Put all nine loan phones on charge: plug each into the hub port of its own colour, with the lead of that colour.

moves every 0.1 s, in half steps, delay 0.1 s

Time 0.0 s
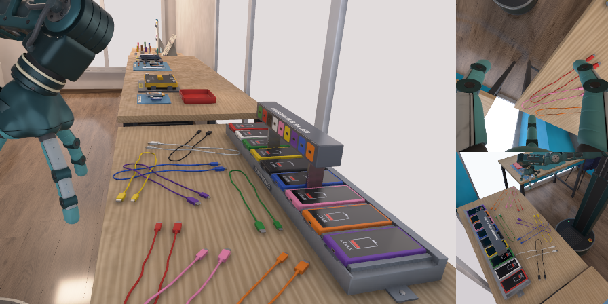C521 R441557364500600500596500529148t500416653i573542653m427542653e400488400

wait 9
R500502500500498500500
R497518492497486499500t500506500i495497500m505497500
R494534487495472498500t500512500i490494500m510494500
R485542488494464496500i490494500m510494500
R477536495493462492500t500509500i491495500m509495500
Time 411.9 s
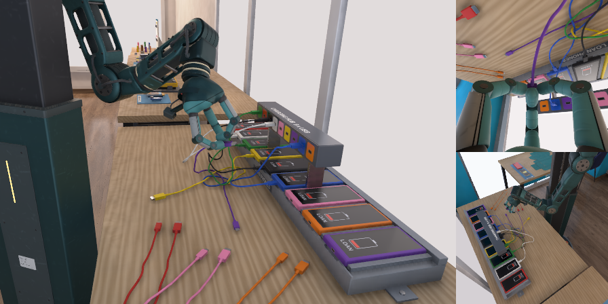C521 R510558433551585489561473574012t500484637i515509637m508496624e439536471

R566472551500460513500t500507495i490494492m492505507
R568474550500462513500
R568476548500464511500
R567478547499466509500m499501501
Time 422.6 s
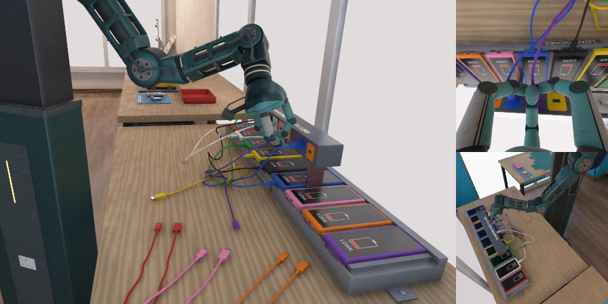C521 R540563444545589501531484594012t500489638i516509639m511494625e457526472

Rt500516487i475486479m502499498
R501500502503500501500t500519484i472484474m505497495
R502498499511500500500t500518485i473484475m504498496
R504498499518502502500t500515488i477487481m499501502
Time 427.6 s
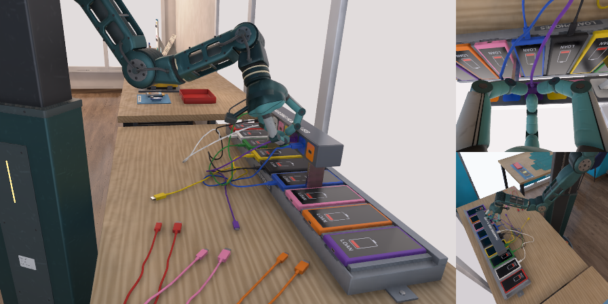C521 R543560445555583510528470591016t500483636i516509638m489507632e456527470

Rm481511509
Ri496498497m483510510
R513506502t500503498i495497496m490506506
R513498502t500509494i488493491m505497499e506486500
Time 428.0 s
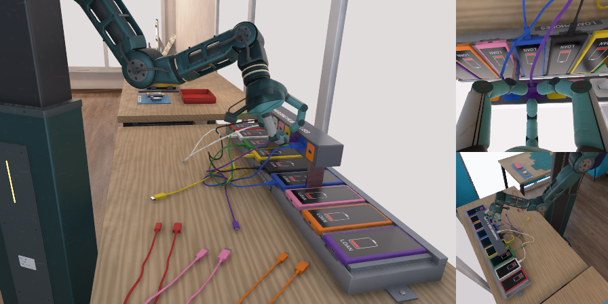C521 R543560445556583509528471591020t500483637i516509637m483510632e456527470

R513480502t500514490i481489485m514492492e506470500
R513460502t500517487i477487480m518490488e509456501
R509444501t500517488i478487481m513492491e508452499
R498450501t500492506i507504506m495503508e504454501
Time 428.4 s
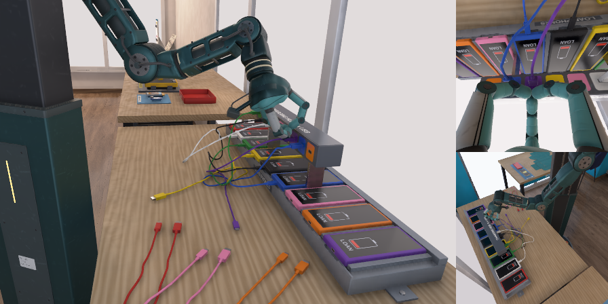C521 R545554445555583509528471591000t500492631i507504630m492505629e457520470

R496454499e500456500
R497460499e498458501
R500472500e496462501
Ri502501501
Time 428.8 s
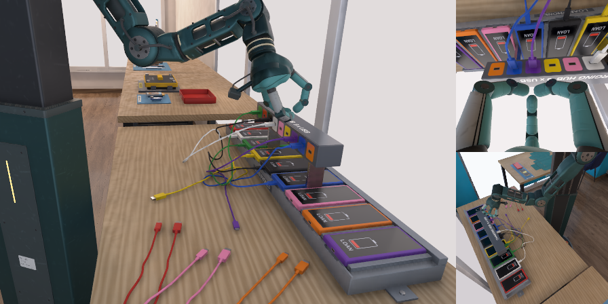C521 R545545445555583509528471591013t500484636i512507636m487507636e457511470

hold
hold
hold
hold
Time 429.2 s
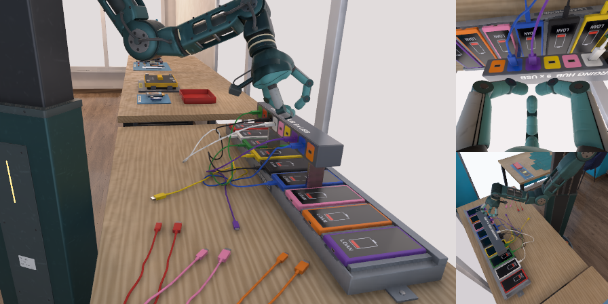C521 R545545445555583509528471591015t500484637i514508636m487508637e457510470

R481506488500512500500t500497500i503502500m496502500
R460514471498524501500t500494500i505503500m494503500
R435524455498538501500i505503500
R421530445499546503500
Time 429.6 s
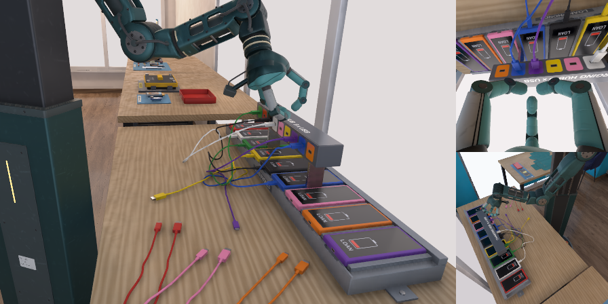C521 R540546441555583503539472588023t500480637i517510636m483510637e452513470

R413534439499552503500
R414536441501554502500
R417542444502562499500
R423550450501568496500
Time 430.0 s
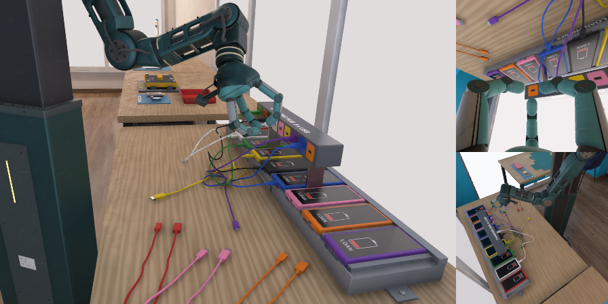C521 R522554429551584482569472567027t500478637i519511637m481511637e443518470

R430556459499576492500
R438560467500578487500
R443562469497580486500
R443562471495580487500
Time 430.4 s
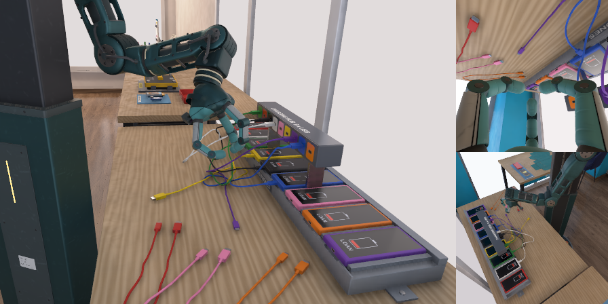C521 R507566419541581457591466523028t500478637i519511637m481511637e438520471

R446558479494582489500
R445554489497582491500
R444546505500582494500
R443540520502582495500
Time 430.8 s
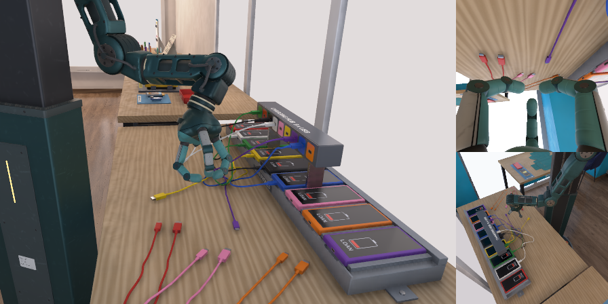C521 R495578415515577437586459470028t500478637i519511637m481511637e441518469

R444536528502582495500
R443536531502580495500
R442530539505572496500
R444524547509562495500
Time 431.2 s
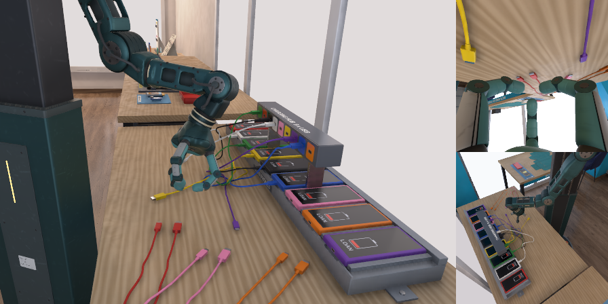C521 R482586421481578440554457428028t500478637i519511637m481511637e443517468

R448516552511550494500
R455510552511538494500
R463506547508530493500
R471506538507524495500
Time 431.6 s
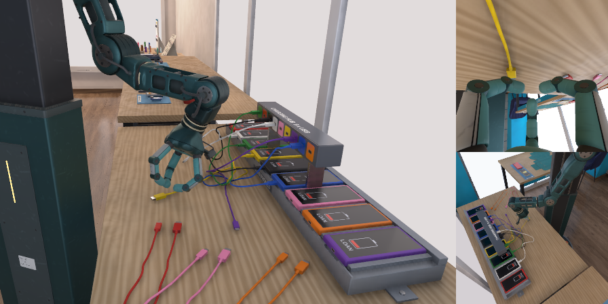C521 R471589433466583455525461411028t500478637i519511637m481511637e435520470

R482504521
R494502506502504499500
hold
hold
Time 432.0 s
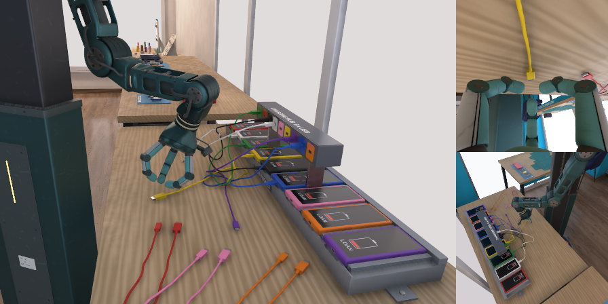C521 R468590437464584460517463409028t500478637i519511637m481511637e433521471

hold
hold
R499508498506498498500
R499514496516498497500
R498520494522498497500
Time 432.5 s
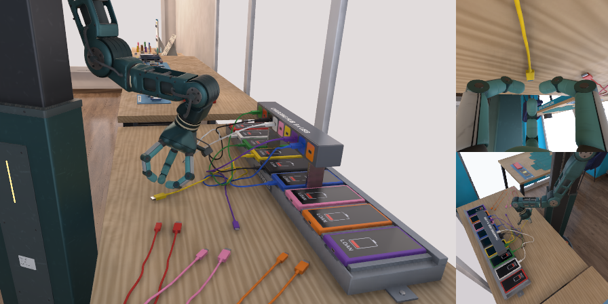C521 R468591437465586462517466408028t500478637i519511637m481511637e433521470

R500524494524498496500
R499528496518498496500
R499524498509500497500
R499514503
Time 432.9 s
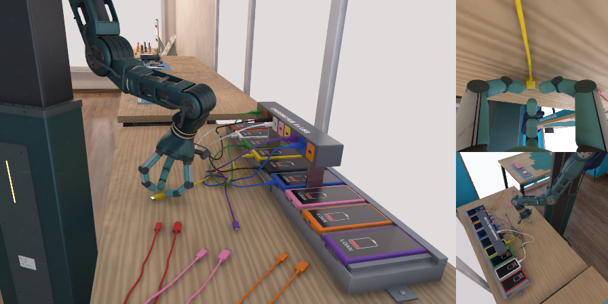C521 R468596436468591474518479404028t500478637i519511637m481511637e435520466

R501504502
hold
hold
R500502500502498499500t500504500i497499500m503498500
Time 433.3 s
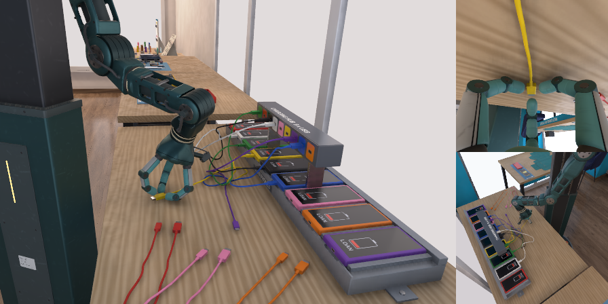C521 R468597436468591475517479404028t500478637i519511637m481511637e436520466

R501504502t500506500i496497500m505497500
R501504502501500497500
Rt500505500i496497500m505497500
Rt500499500i499500500m505497500
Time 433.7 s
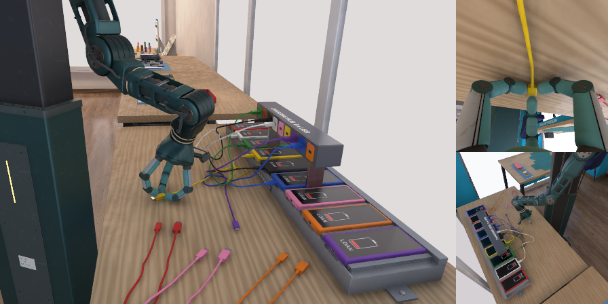C521 R468598436470592475517480404018t500483637i516509637m485509637e435520466

Rm505497500
Ri500500499m505497500
Rm505497499
R498502501503500497500m505497500
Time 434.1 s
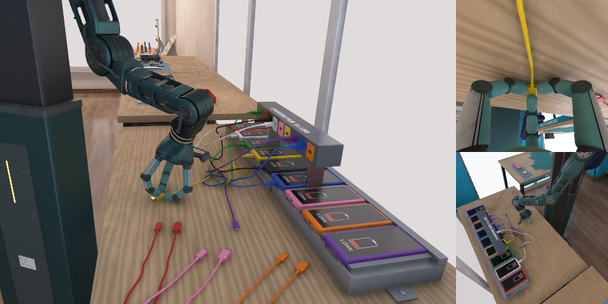C521 R468598436470592475517480404016t500482637i516509637m490506637e435520466

R498504501504500494500
Rm504498501
R501506502t500503498i497498498m502499499
Rt500508496i491495494m506496495
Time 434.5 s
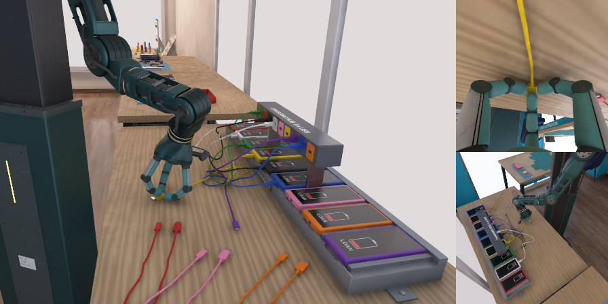C521 R468598436472593477517481403012t500482637i516509637m494503635e434520466

Rt500511493i486492490m510494491
Rt500511493i485491489m510494491
Rm507496494
Rt500512493m503498499
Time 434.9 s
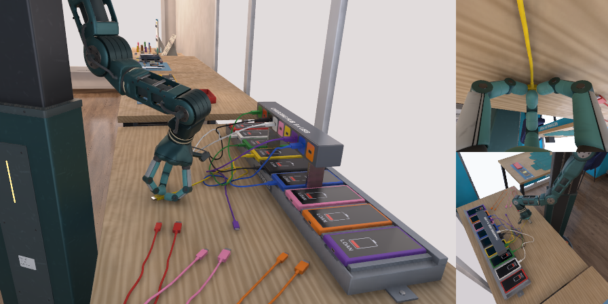C521 R468598436472593477517481403010t500483636i515509636m504498627e434520466

hold
Rm500500502
hold
hold
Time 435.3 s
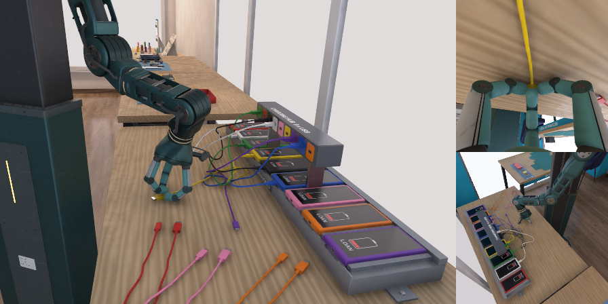C521 R468598436472593477517481403011t500484637i516509636m505497627e434520466

R500500500
R500496500
R500490500t500510493i485492490m499500500
R500486500t500507495i489494493m496502503
R498488501t500505496i492496495m494504505
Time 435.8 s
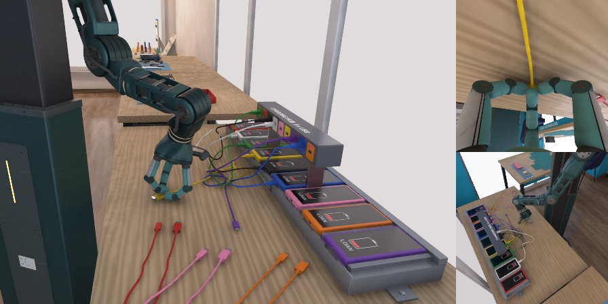C521 R468597436472593477517481403010t500484637i516509637m505497628e434520466

R500490500i492496495
Ri492496495
Rt500506496i490495494m500500499
Rt500507495i489494493m502499498
